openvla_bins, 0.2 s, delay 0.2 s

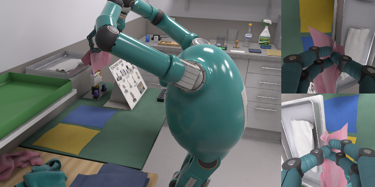R -170 -272 1563, -45 78 44, 84 53 -8, 0, tips 0 -3 141, 12 9 144, -12 2 145. L -215 -205 1399, -44 79 43, -85 -52 8, 0, tips 0 13 142, 12 -2 141, -12 4 144. Base. Camera 776, 3 -93 -36

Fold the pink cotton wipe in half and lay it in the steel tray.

124 138 133 128 128 128 0 128 128 128 128 128 128 128 128 128 125 138 133 128 128 128 0 128 128 128 128 128 128 128 128 128 128 128 128
